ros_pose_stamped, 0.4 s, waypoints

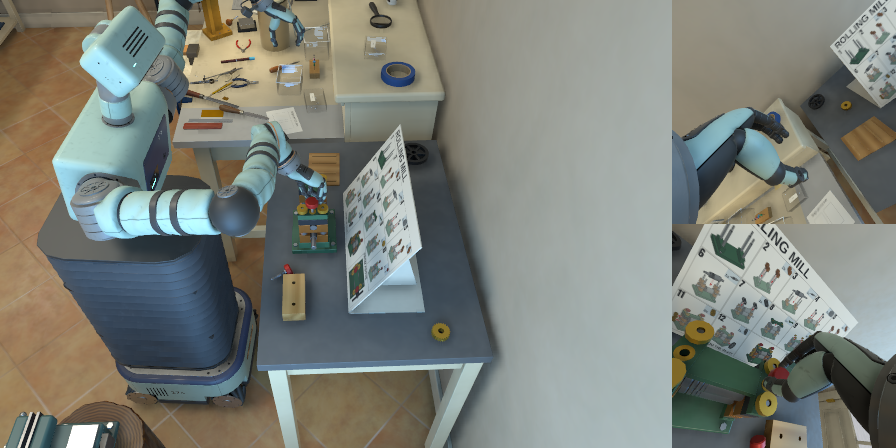R 493 -22 191, 0 1 -100, 96 -27 0, 11, tips 19 24 103, 12 58 105, 6 38 53. L 398 394 382, 0 0 -100, -98 -18 0, 48, tips 13 -9 104, 17 -69 106, 4 -70 105. Base. Camera 585 -910 1113, -3 66 -75, 100 4 0
right_pose: {position: {x: 0.4927, y: -0.0223, z: 0.1913}, orientation: {x: -0.796, y: -0.605, z: -0.002, w: 0.003}}
right_gripper: {position: 0.0109}
right_thumb: {thumb_x: 0.0191, thumb_y: 0.0245, thumb_z: 0.1034}
right_index: {index_x: 0.0121, index_y: 0.0579, index_z: 0.1051}
right_middle: {middle_x: 0.0056, middle_y: 0.0380, middle_z: 0.0525}
left_pose: {position: {x: 0.3978, y: 0.3938, z: 0.3820}, orientation: {x: -0.768, y: 0.641, z: 0.002, w: 0.001}}
left_gripper: {position: 0.0484}
left_thumb: {thumb_x: 0.0127, thumb_y: -0.0086, thumb_z: 0.1044}
left_index: {index_x: 0.0173, index_y: -0.0694, index_z: 0.1056}
left_middle: {middle_x: 0.0037, middle_y: -0.0698, middle_z: 0.1052}
base: {forward: 0.0000, left: 0.0000, turn_left: 0.000}

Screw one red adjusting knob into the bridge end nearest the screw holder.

right_pose: {position: {x: 0.4908, y: -0.0241, z: 0.1919}, orientation: {x: -0.800, y: -0.600, z: -0.002, w: 0.003}}
right_gripper: {position: 0.0149}
right_thumb: {thumb_x: 0.0191, thumb_y: 0.0215, thumb_z: 0.1036}
right_index: {index_x: 0.0128, index_y: 0.0614, index_z: 0.1055}
right_middle: {middle_x: 0.0056, middle_y: 0.0380, middle_z: 0.0524}
left_pose: {position: {x: 0.3968, y: 0.3922, z: 0.3829}, orientation: {x: -0.768, y: 0.640, z: 0.003, w: 0.002}}
left_gripper: {position: 0.0485}
left_thumb: {thumb_x: 0.0128, thumb_y: -0.0087, thumb_z: 0.1044}
left_middle: {middle_x: 0.0037, middle_y: -0.0699, middle_z: 0.1052}
base: {forward: -0.0002, left: -0.0001, turn_left: 0.000}
